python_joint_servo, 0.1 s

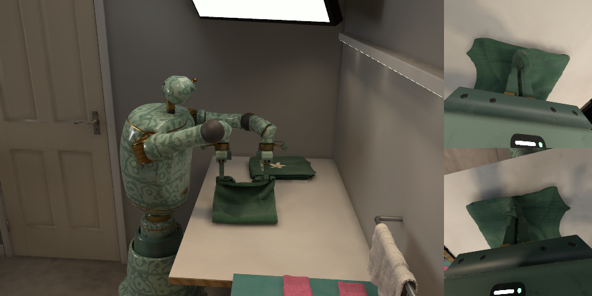R joints 122 9 -102 119 135 -99 121, 345 -22 956, 4 -17 -99, -25 95 -17, 5. L joints 99 18 -81 86 122 -108 -64, 542 27 956, 5 -15 -99, 24 -96 16, 5. Torso joints 256. Base. Camera 858 -1715 1708, -27 90 -33, 96 29 -1
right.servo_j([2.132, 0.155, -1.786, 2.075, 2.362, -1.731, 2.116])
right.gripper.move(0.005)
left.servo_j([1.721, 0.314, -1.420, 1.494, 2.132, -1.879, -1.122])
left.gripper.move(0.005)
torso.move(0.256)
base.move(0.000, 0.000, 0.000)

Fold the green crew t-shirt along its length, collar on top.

right.servo_j([2.102, 0.089, -1.811, 2.052, 2.313, -1.710, 2.149])
right.gripper.move(0.007)
left.servo_j([1.673, 0.368, -1.412, 1.556, 2.077, -1.840, -1.138])
left.gripper.move(0.000)
torso.move(0.253)
base.move(0.000, 0.000, 0.001)
